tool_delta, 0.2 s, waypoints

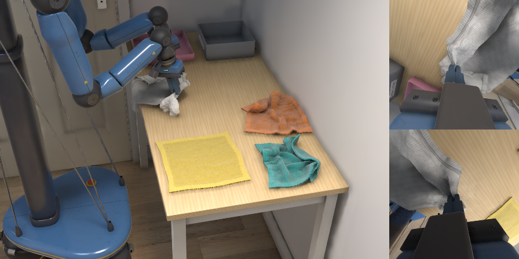R -74 1013 1611, 20 98 4, 91 -17 -38, 4. L -95 1014 1796, 20 98 4, -85 19 -49, 3. Base. Camera 1093, 0 60 80, 100 0 0

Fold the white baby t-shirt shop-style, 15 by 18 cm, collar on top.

R490490494496502498501 L498520493505502497502 B500500500
